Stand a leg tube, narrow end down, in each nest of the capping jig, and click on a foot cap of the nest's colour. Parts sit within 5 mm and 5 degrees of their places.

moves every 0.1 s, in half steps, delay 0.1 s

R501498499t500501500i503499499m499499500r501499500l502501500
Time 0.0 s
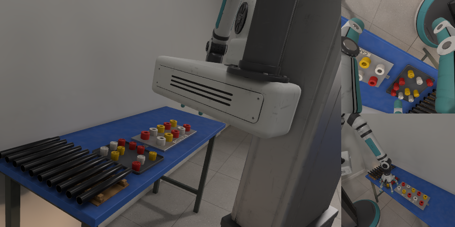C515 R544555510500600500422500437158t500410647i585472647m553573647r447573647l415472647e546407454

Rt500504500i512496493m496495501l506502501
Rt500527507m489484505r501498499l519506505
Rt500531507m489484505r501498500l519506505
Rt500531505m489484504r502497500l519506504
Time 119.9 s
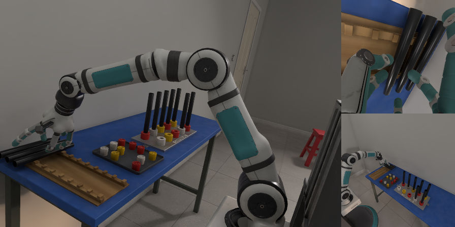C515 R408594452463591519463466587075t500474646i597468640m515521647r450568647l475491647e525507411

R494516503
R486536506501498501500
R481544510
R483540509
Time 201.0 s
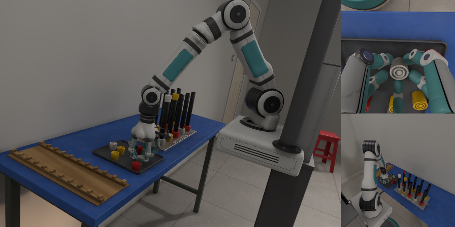C515 R487607478500600500401500486038t500473646i526492647m516522646r484522646l475492646e548463488

Rt500504500r503497500l504501500
Rt500504500i495502500m497497500r502496500l504501500
Rt500504500i495502500m497497500r502496500l504501500
Rt500504500i500501500m497497500r503496500l504502500
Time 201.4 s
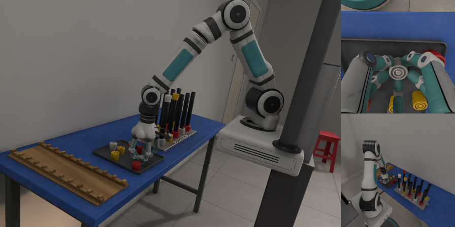C515 R487607478500600500401500486030t500478646i521493647m513519647r486519647l478493647e548463488

Rt500504498i492503496m496494497r505494497l507503497
Rt500516491i476508485m486480486r515480485l523508485
Rt500526482i463512471m478470472r522469471l536512471
Rt500529479i460513466m476467467r524466466l539513466
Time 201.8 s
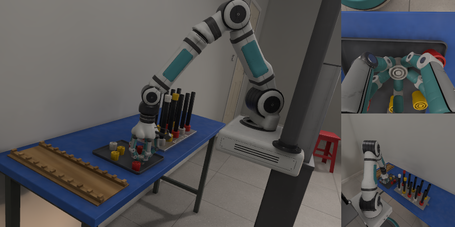C515 R487607478500600500401500486025t500480646i519493646m513517646r488518646l481493646e548463488

R501484501t500528480r523467467l538513467
R502458504t500527481m477468469l538513468
R503432511i462513467
R505412521
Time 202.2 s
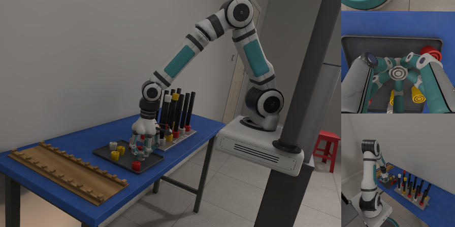C515 R487598479500600500401500486025t500481645i519494646m513517645r488518646l481494645e554459489

R504404531
R504404541
R504408549
R506412556
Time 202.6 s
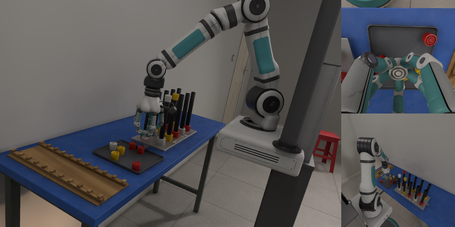C515 R488580486500600500401500486025t500481645i519494646m513517645r488518646l481494645e565453493

R509416562
R508420566
R507424570
R508428575m476469468r522466467
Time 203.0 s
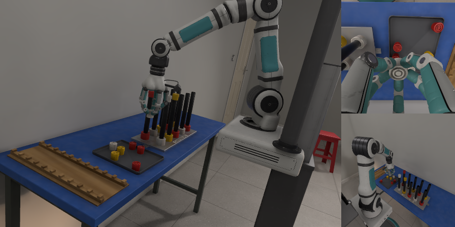C515 R489560502500600500401500485025t500481645i519494646m513517645r488518646l481494645e579448497

R508432577
R508434580
R509440586
R509446589
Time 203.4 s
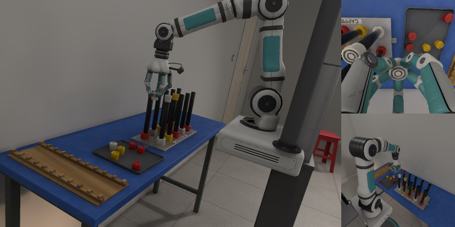C515 R491545520500600500401500485025t500481645i519494646m512517645r488517646l481493646e584447500

R509452592
R509458594
R509470597
R512486600
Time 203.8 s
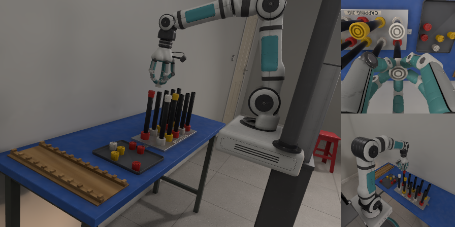C515 R492537541500600500401500485025t500481645i519494646m512517645r488517646l481493646e583448503

R510502590
R508518566
R505520539
R504508517
